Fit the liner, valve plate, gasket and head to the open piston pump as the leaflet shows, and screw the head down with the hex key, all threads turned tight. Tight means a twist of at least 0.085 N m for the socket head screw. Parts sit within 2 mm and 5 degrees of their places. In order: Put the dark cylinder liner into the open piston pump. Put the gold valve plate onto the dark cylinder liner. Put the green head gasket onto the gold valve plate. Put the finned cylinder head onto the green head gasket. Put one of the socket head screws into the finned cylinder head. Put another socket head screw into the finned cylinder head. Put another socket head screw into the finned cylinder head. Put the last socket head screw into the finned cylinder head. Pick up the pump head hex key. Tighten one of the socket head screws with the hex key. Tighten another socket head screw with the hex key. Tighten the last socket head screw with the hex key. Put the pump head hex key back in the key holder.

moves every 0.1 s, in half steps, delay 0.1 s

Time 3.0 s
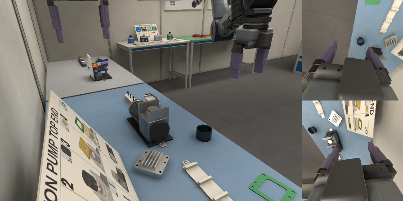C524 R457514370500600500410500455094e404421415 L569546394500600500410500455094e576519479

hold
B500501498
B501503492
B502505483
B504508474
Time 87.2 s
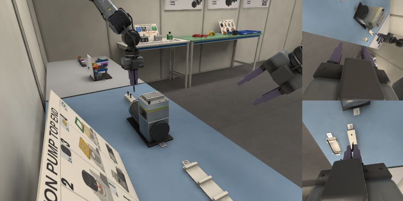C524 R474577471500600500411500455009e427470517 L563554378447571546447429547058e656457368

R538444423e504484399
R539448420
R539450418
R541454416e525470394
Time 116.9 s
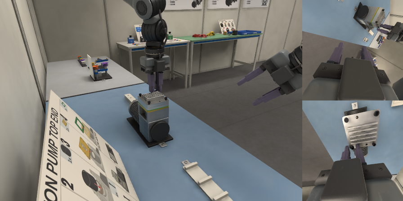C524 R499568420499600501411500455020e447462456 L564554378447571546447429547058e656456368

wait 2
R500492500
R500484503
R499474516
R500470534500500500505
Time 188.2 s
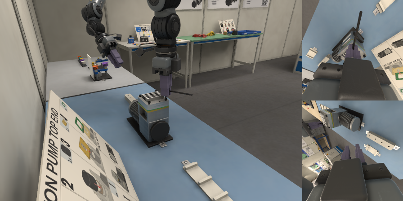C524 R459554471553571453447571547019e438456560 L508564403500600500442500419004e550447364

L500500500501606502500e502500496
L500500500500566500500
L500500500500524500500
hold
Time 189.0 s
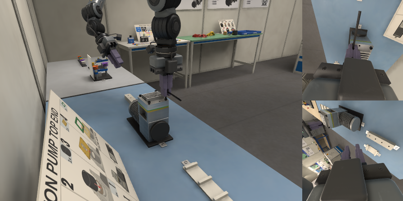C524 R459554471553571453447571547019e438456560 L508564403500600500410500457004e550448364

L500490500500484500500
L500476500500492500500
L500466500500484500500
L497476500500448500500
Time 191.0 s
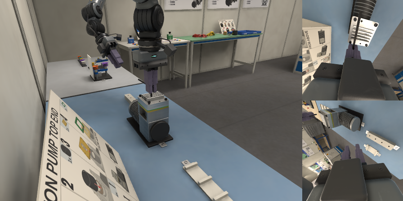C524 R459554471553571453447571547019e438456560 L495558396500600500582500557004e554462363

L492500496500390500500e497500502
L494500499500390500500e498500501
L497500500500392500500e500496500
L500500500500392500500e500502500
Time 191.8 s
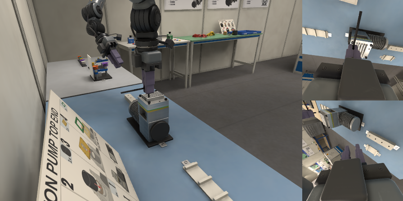C524 R459554471553571453447571547019e438456560 L493559396500600500457500590004e553464364

hold
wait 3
L500504500
L502510499
L503514500501498502500
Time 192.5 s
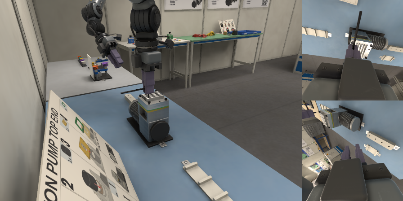C524 R459554471553571453447571547019e438456560 L493559396500600500456500590004e553464364

L501516502
L500516500
L500514500
L500510500
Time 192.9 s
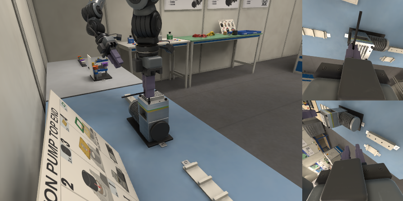C524 R459554471553571453447571547019e438456560 L493563396499600500455499589004e554466364

L500506500
hold
L500502500
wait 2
L500502500500548500500
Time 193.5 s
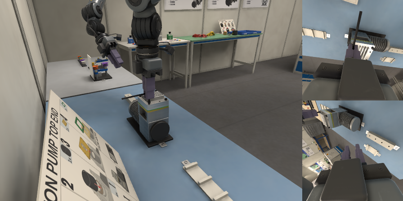C524 R459554471553571453447571547019e438456560 L493563396499600500455500590004e553467364

L500500500500596500500e487470502
L500500500500612500500
L500500500500614500500
L500500500498614501500e486468505
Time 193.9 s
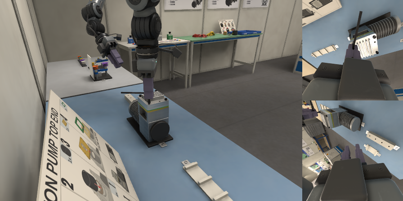C524 R459554471553570453447571547019e438456560 L493563396500600501522499598004e552462364

L500500500498614501500
L500500500500614500500e480464510
L500500500500614500500
L500500500498614501500
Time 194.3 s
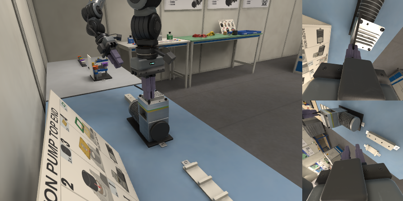C524 R459555471553571453447571547019e438456560 L493563396500600501589499546004e548455366

L500500500498612501500e478462514
L500500500500614500500
L500500500500614500500
L500500500498612501500e491486509
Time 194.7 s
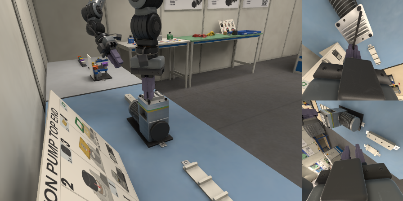C524 R459554471553571453447571547019e438456560 L493564396500600501592500462004e544447369

L500500500498612501500e498496501
L500500500500614500500e500500500
L500500500500614500500e500500500
L500500500500614500500e498498501
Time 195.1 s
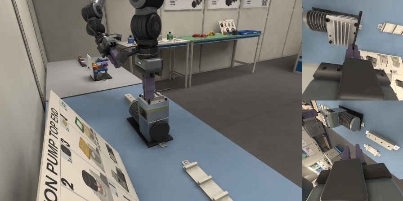C524 R459555471553571453447571547019e438456560 L493564396500600500531500405004e543445370

L500500500500614500500e502504499
L500500500500614500500e502504499
L500500500500614500500e498496501
L500502500500614500500e498498501
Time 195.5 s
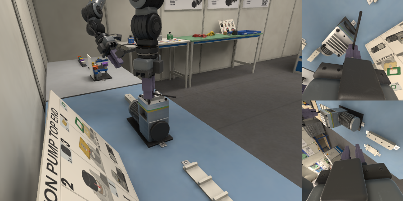C524 R459554471553571453447571547019e438456560 L493564396500600500447500415004e543445370

L500502500500612500500e502502496
L500502500500614500500e498498501
L500500500500606500500
L500494500500560500500
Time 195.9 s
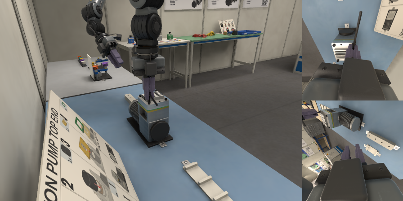C524 R459554471553570453447571547019e438456560 L493564396500600500401500484004e543444370

L500486500500504500500
L500486500500448500500
L500494500500406500500
L500500500502388499500
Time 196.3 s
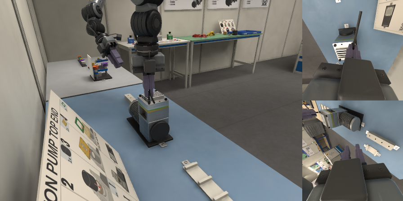C524 R459554471553571453447571547019e438456560 L493562396500600500404500473004e543442370

L500500500502386499500
L500500500500386500500
L500502500499386498500
L500502500499386498500e513528493
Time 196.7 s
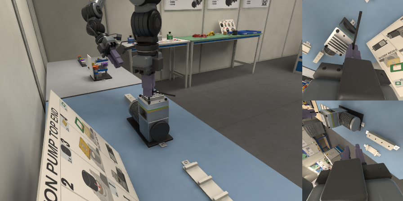C524 R459554471553571453447571547019e438456560 L493561396500600501458500409004e547451366

L498500501500386500500
L500500500500386500500
L502500499499386498500e508524497
L500500500499386498500
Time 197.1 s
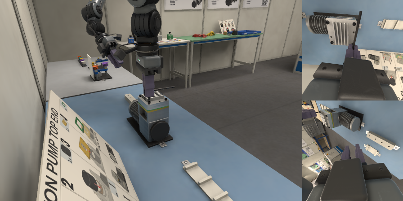C524 R459554471553571453447571547019e438456560 L493562396500600500543501410004e551458364

L498500501500386500500
L500502500500386500500e513530498
L502500499500386500500
L500500500500386500500e504508499
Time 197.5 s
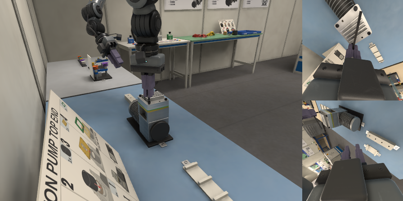C524 R459554471553571453447571547019e438456560 L493562396500600500593500465004e553464364

L500502500500386500500e498502501
L499500498500386500500e500498500
L500500500502386499500e498500501
L500498500502386499500e496494501
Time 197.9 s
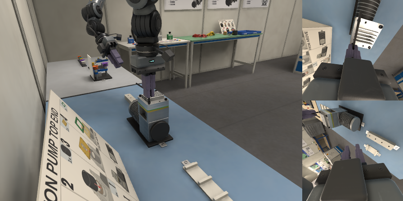C524 R459554471553571453447571547019e438456560 L493562396499600500587500549004e553466364

L501500502500386500500e500500500
L500500500500386500500e500502500
L500500500502386499500e500500500
L500500500500386500500e500500500
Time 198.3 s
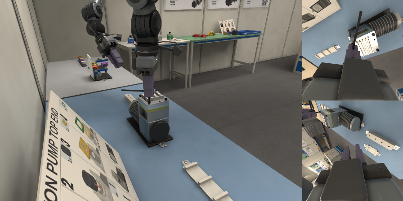C524 R459555471553571453447571547019e438456560 L493562396500600500508500600004e553465364

L498500501500394500500
L501500502500434500500
L500500500500476500500
hold
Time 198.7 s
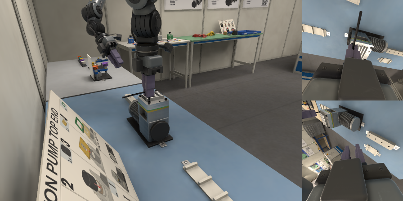C524 R459554471553571453447571547019e438456560 L493562396500600500449500586004e554467364

hold
L502502499
L502504499
L500508500
L500510500500508500500
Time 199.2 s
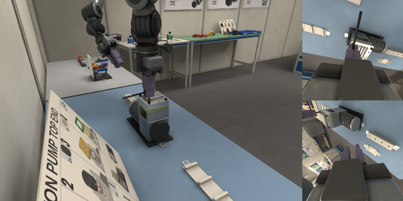C524 R459554471553571453447571547019e438456560 L493562396500600500448500586004e554468364

L500508500500550500500e491486501
L500502500500594500500e488472501
L500500500500612500500
L500500500500614500500
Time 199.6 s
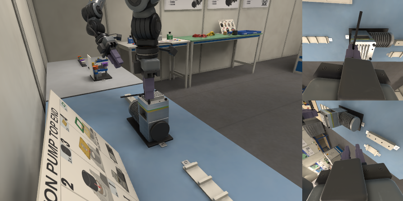C524 R459554471553571453447571547019e438456560 L493564396500600501483499599004e553465364

L500500500500614500500e484464504
L500500500498616501500
L500500500498616501500
L500500500500614500500e484462509
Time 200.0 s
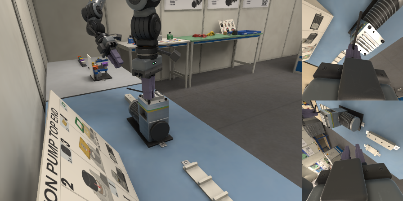C524 R459554471553571453447571547019e438456560 L493564396500600500565500576004e550458365

L500500500500614500500
L500500500500616500500
L500500500500616500500e479462515
L500500500498616501500
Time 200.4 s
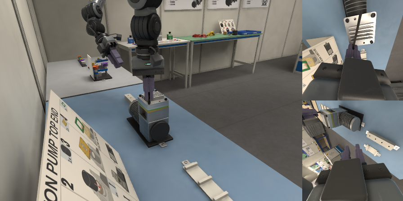C524 R459554471553570453447571547019e438456560 L493564396500600501600500498004e546450367

L500500500498614501500
L500500500500614500500e491486509
L500500500500616500500e500500500
L500500500500616500500e500502500
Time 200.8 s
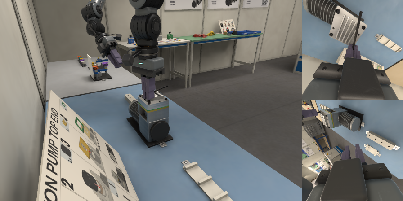C524 R459554471553571453447571547019e438456560 L493564396500600500562500422004e542444370

L500500500500614500500e498496501
L500500500500614500500e498496501
L500500500500616500500e500500500
L500500500500616500500e502504499
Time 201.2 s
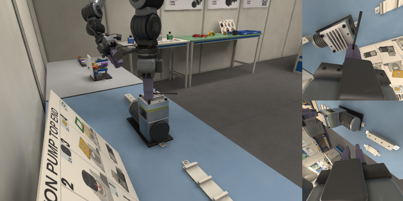C524 R459554471553571453447571547019e438456560 L493564396500600500479500402004e542444371

L500500500500616500500e500500500
L500500500500614500500e500500500
L500502500502614499500e500504500
L500500500502606499500
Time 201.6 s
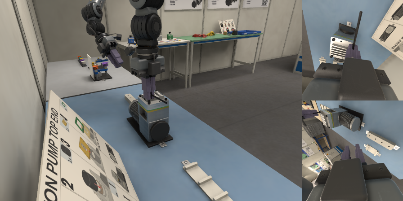C524 R459554471553571453447571547019e438456560 L493564396500600500411500454004e542444371

L500494500500562500500
L500486500500506500500
L500486500500448500500
L500494500500406500500
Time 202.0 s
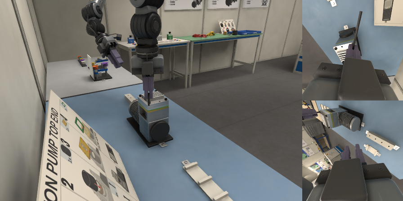C524 R459554471553571453447571547019e438456560 L493562396500600500400500497004e542442371

L501500502500388500500
L500500500500386500500
L500500500500386500500
L499502498499386498500
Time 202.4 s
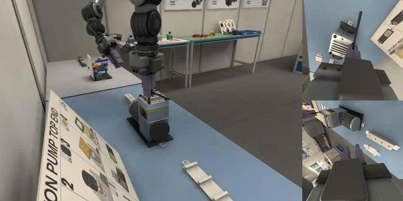C524 R459554471553571453447571547019e438456560 L493562396500600501431500427004e546449367

L499502498499386498500
L500500500500386500500
L500500500500386500500
L500500500500386500500e508520497
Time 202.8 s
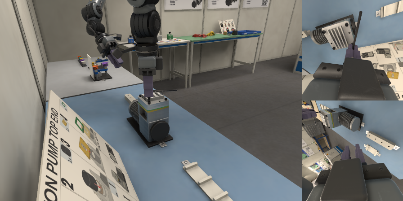C524 R459554471553571453447571547019e438456560 L493562396500600501512500401004e550457365

L500500500500386500500
L500500500499386498500
L500502500499386498500
L500500500500386500500e507520500
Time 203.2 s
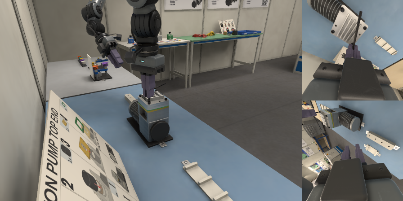C524 R459554471553571453447571547019e438456560 L493562395500600500584500445004e552463364

L502500499500386500500e500502500
L500500500500386500500e500498500
L500500503500386500500e498502501
L500500500500386500500e498502501
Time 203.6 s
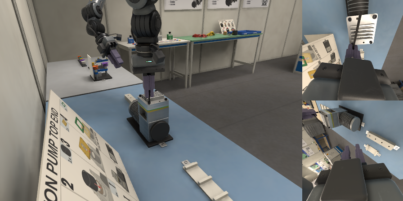C524 R459554471553570453447571547019e438456560 L493562395500600500596500529004e553465364

L500500500500386500500e500502500
L500500500500386500500e496492501
L500500500500386500500
L500500500500386500500e498500501
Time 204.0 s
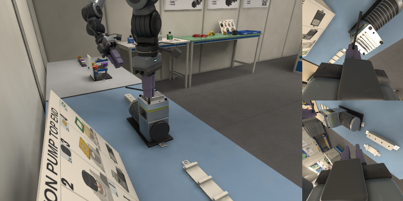C524 R459554471553571453447571547019e438456560 L493562396500600500540500592004e553465364

L501502502502386499500
L498498501500394500500e506516501
L502500499500434500500
L500500500500478500500
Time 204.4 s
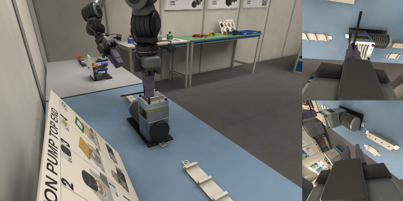C524 R459554471553571453447571547019e438456560 L493562396500600500457500590004e554467364

hold
hold
L500502500
L500504500
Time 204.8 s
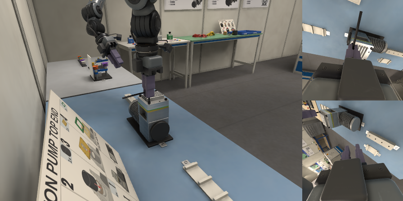C524 R459554471553571453447571547019e438456560 L493562396500600500449500586004e554468364

L500508500
L500510500500508500500
L500508500500548500500
L500502500500592500500e492474499
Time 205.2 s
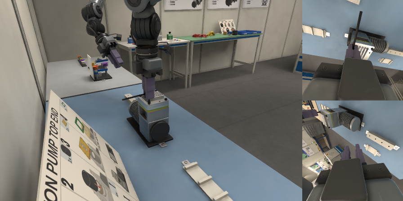C524 R459554471553571453447571547019e438456560 L493564396500600500455500589004e554468365

L500500500500612500500
L500500500500616500500
L500500500500616500500e485462503
L500500500500616500500
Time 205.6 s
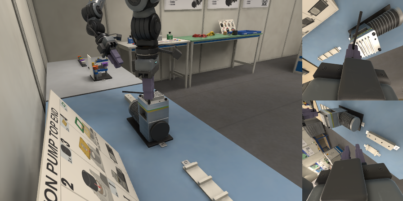C524 R459554471553571453447571547019e438456560 L493564396500600500526500596004e551463365

L500500500498614501500
L500500500498614501500
L500500500500616500500e483464510
L500500500500616500500
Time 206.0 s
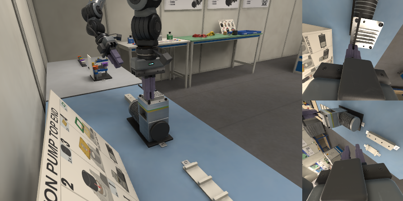C524 R459554471553570453447571547019e438456560 L493564396500600500595500531004e548455366

L500500500500616500500e478462514
L500500500500616500500
L500500500500614500500
L500500500498614501500e488476511
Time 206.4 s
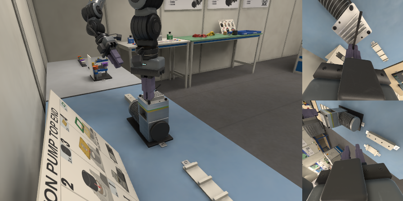C524 R459554471553571453447571547019e438456560 L493564396500600500584500446004e544447369

L500500500498614501500e498496501
L500500500500616500500e500500500
L500500500500616500500e498494501
L500500500500616500500e498496501
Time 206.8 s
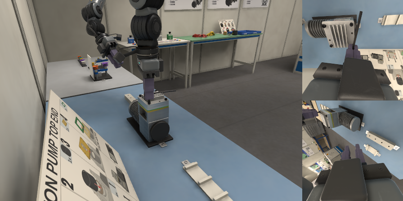C524 R459554471553571453447571547019e438456560 L493564396500600500523500403004e543444370

L500502500500614500500e500502500
L500502500500614500500e500500500
L500502500500616500500e498498501
L500502500500616500500e500504500
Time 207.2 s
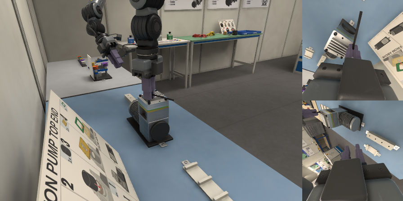C524 R459554471553571453447571547019e438456560 L493564396500600500431500427004e542444370

L500502500500616500500e500504500
L500500500500606500500e500500500
L500494500500560500500
L500486500500504500500
